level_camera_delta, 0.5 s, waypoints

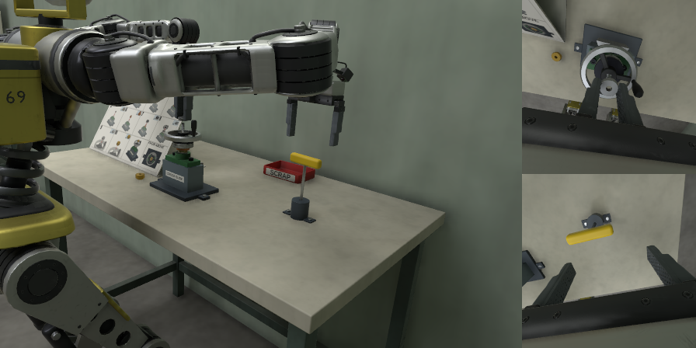R 123 174 870, 0 100 0, 75 0 -66, 104. L -194 178 1055, 0 100 0, 75 0 -66, 24. Base. Camera 388, 2 30 95, 100 -6 0

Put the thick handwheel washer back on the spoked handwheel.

R500500500 L500530500500500500476
